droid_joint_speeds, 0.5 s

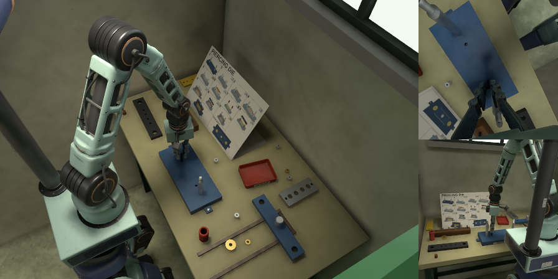R joints -24 26 0 133 0 20 -51, 345 143 82, 1 1 -100, -96 26 0, 13. Torso joints 413. Base. Camera 91 -506 1099, 30 52 -80, 88 -48 2

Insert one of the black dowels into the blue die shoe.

[-0.07, -0.11, -0.06, 0.00, 0.02, 0.12, -0.01, 0.91, 0.001, 0.000, 0.000, 0.000]
